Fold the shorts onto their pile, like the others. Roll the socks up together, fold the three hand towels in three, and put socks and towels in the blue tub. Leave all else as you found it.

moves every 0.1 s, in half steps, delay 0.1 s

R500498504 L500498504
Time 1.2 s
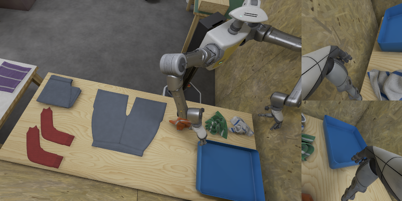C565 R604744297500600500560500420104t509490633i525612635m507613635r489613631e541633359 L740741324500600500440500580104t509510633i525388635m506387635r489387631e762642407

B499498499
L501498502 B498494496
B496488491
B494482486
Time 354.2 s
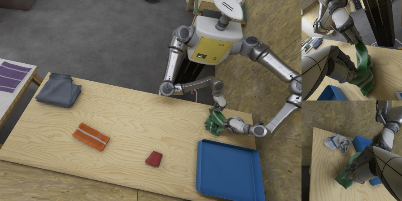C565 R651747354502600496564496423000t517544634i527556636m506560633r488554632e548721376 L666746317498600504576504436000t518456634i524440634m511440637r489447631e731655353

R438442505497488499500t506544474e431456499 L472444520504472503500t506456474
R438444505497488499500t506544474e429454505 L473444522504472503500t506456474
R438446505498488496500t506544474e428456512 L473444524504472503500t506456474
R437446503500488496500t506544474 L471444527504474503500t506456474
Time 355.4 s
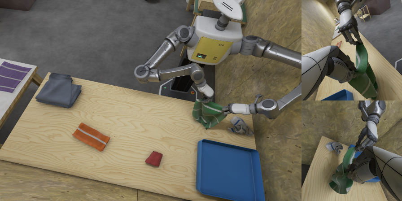C565 R612712355511599493581487442000t518545634i527557637m506560633r488553632e506699389 L646712332490599506599511492000t518455634i524440635m510440637r489447631e742632368

R434452500498486496500t506544474 L461452534503470505500t506456473
R434454500500486496500t506543474 L458452537503470505500t506456473
R433452498502486495500t506543474r500499500 L456452538503472505500t506456473
R435454498501486493500t506543474i490470485 L454454539503470505500t506456473
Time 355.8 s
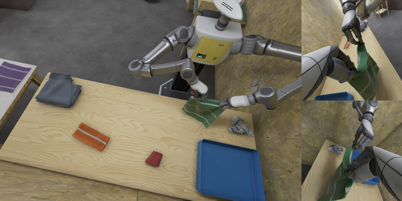C565 R598702354515599494586484451000t518545634i527557637m506560633r488554632e496696399 L638702339485599506598514515000t518455634i524440635m510440637r489447631e741623372

R439460498501486493500t506543474 L453458537503468505500t506456473
R453472498500488496500t506544474 L462470531500474504500t506456473
R468482497501492497500t506544474m500492497 L473482524500480504500t506457473
R487492500502496499500t506544473 L488492512t506457473
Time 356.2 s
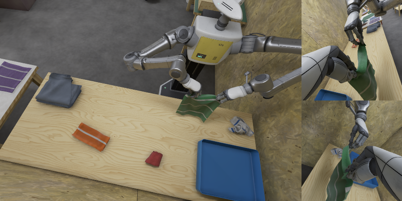C565 R586694354520598496589480460000t518545634i527556636m506559633r488553632e488689408 L628693346481598503592517535000t518455634i524439635m510440637r489447631e735610377

R500496500500498500500t506545473 Lt506457473
Rt506545473i490470484m500492496r500499500 L503498501500500500500t506457474
Rt506545473 Lt506457474
Rt506545473 Lt506457474
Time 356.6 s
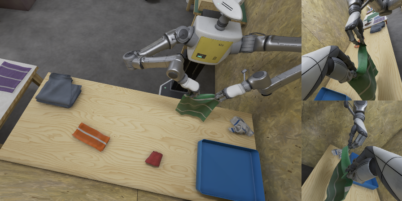C565 R584693353521598497590479462000t518545634i527556636m506559633r488552632e487689409 L626693347479598503590518540000t518455634i524439635m510440637r489447631e733607377

Rt506545473 Lt506457474
Rt506545473 Lt506457474
Rt506545473 Lt506457474
R504500503t506544473 L504500503t506457474
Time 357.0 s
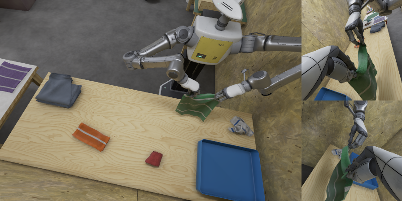C565 R584693353521598497590480462000t518545634i527557636m506559633r488552632e487689409 L626692347479598503590518539000t518455634i524439635m510440637r489447631e733607378

Rt506544473 Lt506457474
Rt506544473 Lt506457474
Rt506544473 Lt506457474
Rt506544473 Lt506457474
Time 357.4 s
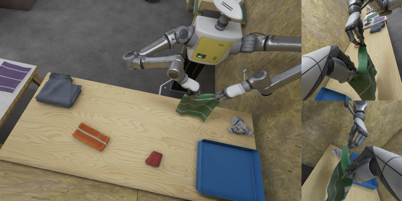C565 R584693353521598497590480461000t518545634i527557636m506559633r488552632e487689409 L626693347479598503590518539000t518455634i524439635m510440637r489447631e733607378

Rt506545473 Lt506457474
Rt506545473 Lt506457474
Rt506544473 Lt506457474
Rt506544473 Lt506457474
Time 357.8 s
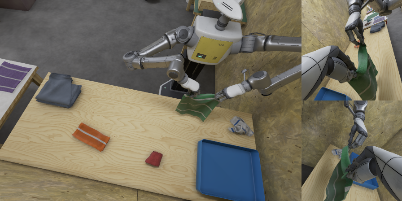C565 R584693353521598497590480461000t518545634i527557636m506559633r488552632e487689409 L626693347479598503590518539000t518455634i524439635m510440637r489447631e733607378

Rt506544473 Lt506457474
Rt506544473 Lt506457474
Rt506544473 Lt506457474
Rt506544473 Lt506457474
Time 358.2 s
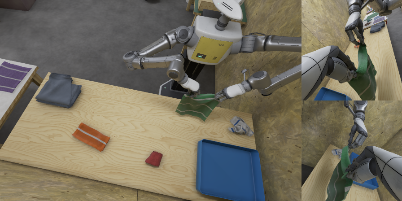C565 R584693353521598497590480461000t518545634i527557636m506559633r488552632e487689409 L626693347479598503590518539000t518455634i524439635m510440637r489447631e733607378

Rt506544473 Lt506457474
Rt506544473 Lt506457474
Rt506544473 Lt506457474
Rt506544473 Lt506457474
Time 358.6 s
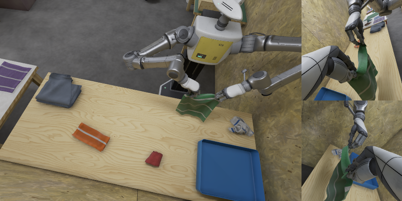C565 R584693353521598497590480461000t518545634i527557636m506559633r488552632e487689409 L626693347479598503590518539000t518455634i524439635m510440637r489447631e733607378

Rt506544473 Lt506457474
Rt506544473 Lt506457474
Rt506544473 Lt506457474
Rt506544473 Lt506457474
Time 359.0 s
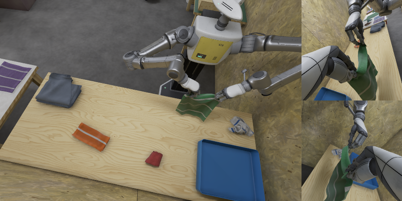C565 R584693353521598497590480461000t518545634i527557636m506559633r488552632e487689409 L626693347479598503590518539000t518455634i524439635m510440637r489447631e733607378

Rt506544473 Lt506457474
Rt506544473 Lt506457474
Rt506544473 Lt506457474
Rt506544473 Lt506457474 B499498500
Rt506544473 Lt506457474 B497492500
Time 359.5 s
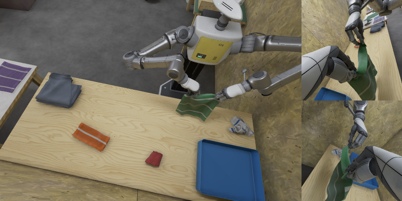C565 R584693353521598497590480461000t518545634i527557636m506559633r488552632e487689409 L626693347479598503590518539000t518455634i524439635m510440637r489447631e733607378

Rt506544473 Lt506457474 B493484500
Rt506544473 Lt506457474 B490476499
Rt506544473 Lt506457474 B486469499
Rt506544473 Lt506457474 B483462499
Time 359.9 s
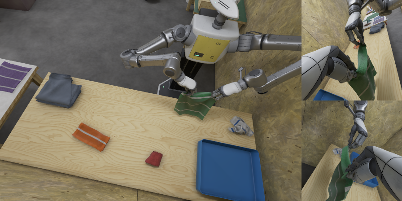C565 R578693358520598497590480461000t518545634i527557636m506559633r488552632e482689412 L620693351479598503590518539000t518455634i524439635m510440637r489447631e727607381

Rt506544473 Lt506457474 B481455499
Rt506544473 Lt506457474 B479450499
Rt506544473 Lt506457474 B476445499
Rt506544473 Lt506457474 B474441499
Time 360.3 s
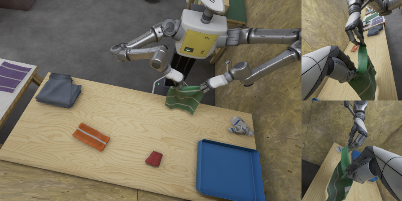C565 R559693369521598497590480461000t518545634i527557636m506559633r488552632e465689423 L601693363479598503590518539000t518455634i524439635m510440637r489447631e710607391

Rt506544473 Lt506457474 B473437498
Rt506544473 Lt506457474 B472435498
Rt506544473 Lt506457474 B471434498
Rt506544473 Lt506457474 B471434499
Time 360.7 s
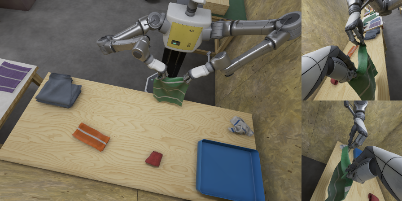C565 R533693386521598497590480461000t518545634i527557636m506559633r488552632e440689439 L575693379479598503590518539000t518455634i524439635m510440637r489447631e685607406

Rt506544473 Lt506457474 B472435499
Rt506544473 Lt506457474 B472437498
Rt506544473 Lt506457474 B473440498
Rt506544473 Lt506457474 B475443499
